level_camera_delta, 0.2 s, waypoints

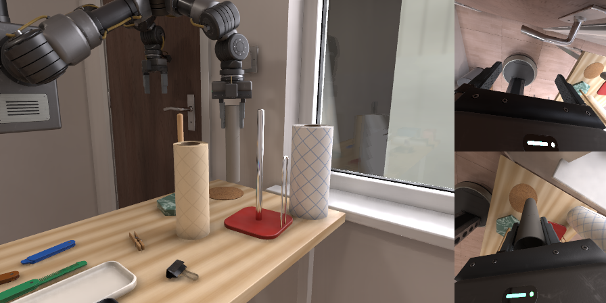R 15 86 847, 1 100 1, 100 -1 -7, 42. L -289 -14 1203, 0 100 0, 74 0 -68, 110. Camera 302, 0 19 98, 100 0 0

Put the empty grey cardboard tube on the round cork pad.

R477502512500509500498 L500500500500500500500
